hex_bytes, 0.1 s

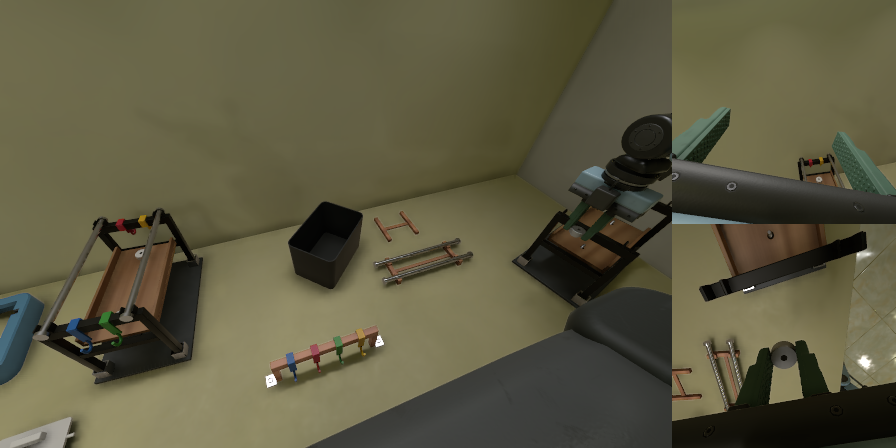R 521 404 401, -2 100 -2, 48 -1 -88, 26. L -488 19 85, -23 7 97, 91 37 19, 110. Base. Head -20 44. Camera 638, 0 70 72, 100 0 0

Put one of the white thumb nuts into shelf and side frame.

92181D8007FF7F17DAFED800800800800800800000800800800800800
